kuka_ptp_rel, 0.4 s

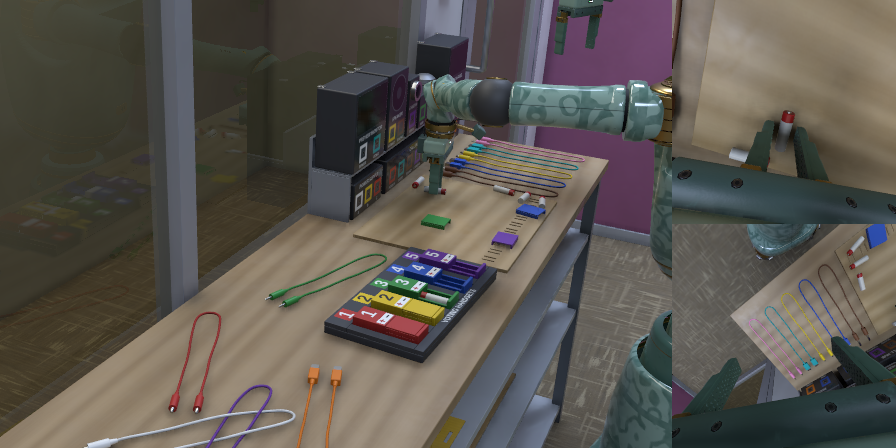R joints 140 38 -104 99 -99 118 -151, 480 -185 1109, 0 0 -100, 19 98 0, 110. L joints 99 26 -103 71 119 -91 93, 606 174 825, 0 0 -100, -36 93 0, 26. Torso joints 243. Base. Camera -379 1810 1555, 56 -73 -40, -78 -62 4

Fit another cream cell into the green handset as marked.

L: PTP_REL {A1 -0.04, A2 0.07, A3 -0.02, A4 0.09, A5 0.03, A6 -0.01, A7 0.04}
L: GRIP(8.8)
